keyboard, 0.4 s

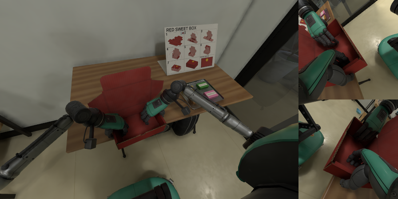R 54 528 299, 4 100 3, -94 5 -34, 55, tips 15 12 125, 21 82 125, 3 81 125, -13 82 121, -27 84 109. L -118 519 211, -11 99 -8, -91 -13 -40, 27, tips 16 -32 124, 21 -73 125, 4 -74 125, -13 -73 121, -27 -69 110. Base. Head -20 41. Camera 1246, 4 77 63, 100 -6 0

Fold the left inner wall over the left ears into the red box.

R> z4 middle 1 1 1 L> d1 f1 x27 thumb 3 -19 -12 index 0 11 -3 middle 0 5 -2 ring 0 3 -1 little 0 2 0
